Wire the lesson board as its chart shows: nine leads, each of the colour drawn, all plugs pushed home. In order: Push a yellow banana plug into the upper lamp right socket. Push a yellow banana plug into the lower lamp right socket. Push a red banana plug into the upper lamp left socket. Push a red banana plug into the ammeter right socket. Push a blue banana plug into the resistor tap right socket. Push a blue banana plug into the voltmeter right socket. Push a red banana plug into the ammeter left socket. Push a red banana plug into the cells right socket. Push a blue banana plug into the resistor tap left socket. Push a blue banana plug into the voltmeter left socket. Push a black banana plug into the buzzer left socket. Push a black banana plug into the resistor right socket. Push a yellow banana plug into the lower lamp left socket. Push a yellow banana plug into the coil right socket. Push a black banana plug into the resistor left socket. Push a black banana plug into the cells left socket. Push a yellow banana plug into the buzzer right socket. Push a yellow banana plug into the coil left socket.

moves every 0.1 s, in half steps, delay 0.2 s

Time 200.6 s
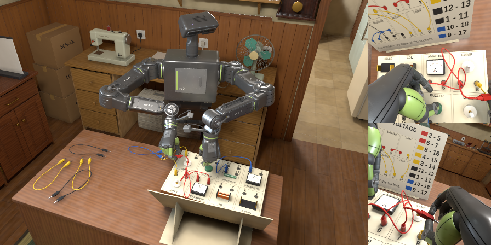C535 R499728503529591471461484409002t517534606i519556608m507545562r490543556l478542551e420676552 L526718495475579555474439575012t515472625i515434625m506457574r490460566l478461560e593662535

L493488512529440519500
L494488515525440522500
Rt501511496 L492488518523440527500e551514518
L490488518520440528500
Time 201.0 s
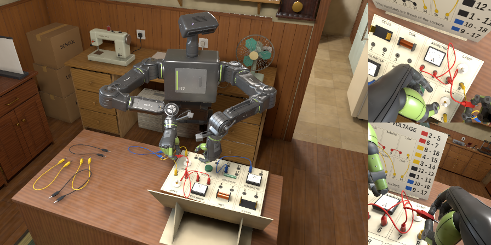C535 R499728503529591471461484409002t517534606i519556608m507545562r490543556l478542551e420676552 L523715497439561551456421543012t515472625i515434625m506457574r490460566l478461560e598666536

L491492516517446527500
L488500517514454523500
L484520513509470515500
L481534509504488506500
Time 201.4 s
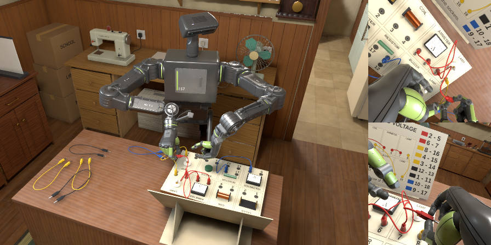C535 R500728504529591471461484409002t517534607i519556608m507545562r490543556l478542551e420676552 L519713499412541526462409514012t515472625i515434625m506457574r490460566l478461560e610670541

L487526505
L495508502500500500500
hold
hold
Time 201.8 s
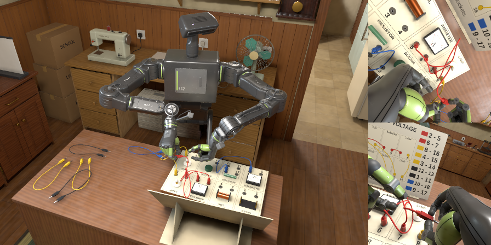C535 R499728503529591471461484409002t517533607i519556608m507545562r490543556l478542551e420676552 L517718500410538522464407511012t515472625i515434625m506457574r490460566l478461560e610673541

L499502506491506505500
L496508509483510510500
L484512511482510512500
L470514513485508509500
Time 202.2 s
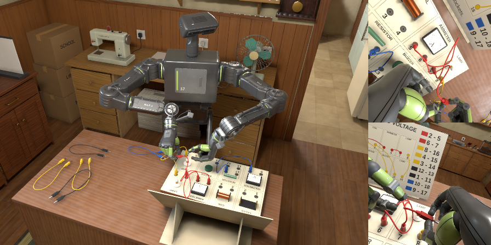C535 R500728503529591471461484409002t517533607i519556607m507545562r490543556l478542551e420676552 L516719501409536523468407518012t515472625i515434625m506457574r490460566l478461560e612674542

L457514514491504505500
L451516513497502501500
L456512505
L470506500e473496486
